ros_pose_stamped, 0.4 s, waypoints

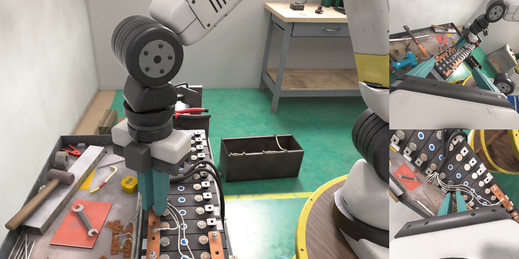R 501 -237 1010, 0 0 -100, -67 74 0, 14. L 519 56 1165, -6 -82 -57, -89 -22 41, 110. Camera 583 141 1392, -31 -79 -52, -94 35 3
right_pose: {position: {x: 0.5011, y: -0.2374, z: 1.0097}, orientation: {x: -0.358, y: 0.934, z: 0.000, w: 0.001}}
right_gripper: {position: 0.0142}
left_pose: {position: {x: 0.5195, y: 0.0563, z: 1.1651}, orientation: {x: 0.750, y: -0.471, z: 0.218, w: 0.410}}
left_gripper: {position: 0.1100}

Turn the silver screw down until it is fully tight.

right_pose: {position: {x: 0.5011, y: -0.2371, z: 1.0100}, orientation: {x: -0.728, y: 0.686, z: -0.001, w: -0.002}}
left_pose: {position: {x: 0.5194, y: 0.0562, z: 1.1651}, orientation: {x: 0.750, y: -0.471, z: 0.219, w: 0.410}}
